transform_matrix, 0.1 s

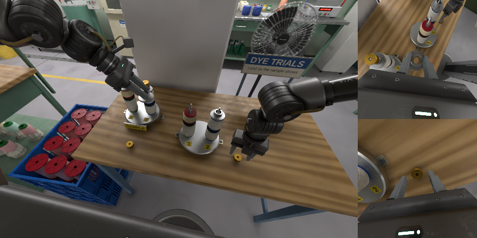R 427 -185 45, 0 0 -100, -25 -97 0, 56. L 483 204 264, 16 -59 -79, -97 -26 0, 31. Base. Head 11 49. Camera 127 15 558, 65 12 -75, 19 -98 0
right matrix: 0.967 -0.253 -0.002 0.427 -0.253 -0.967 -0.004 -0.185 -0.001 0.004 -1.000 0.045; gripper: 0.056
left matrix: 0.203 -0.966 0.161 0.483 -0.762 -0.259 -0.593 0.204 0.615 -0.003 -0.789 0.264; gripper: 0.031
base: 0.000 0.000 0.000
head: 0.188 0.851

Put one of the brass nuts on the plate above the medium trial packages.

right matrix: 0.967 -0.253 0.001 0.427 -0.253 -0.967 -0.004 -0.185 0.002 0.003 -1.000 0.045
left matrix: 0.201 -0.966 0.163 0.488 -0.760 -0.259 -0.596 0.151 0.618 -0.004 -0.787 0.274; gripper: 0.000
base: 0.000 0.000 0.001
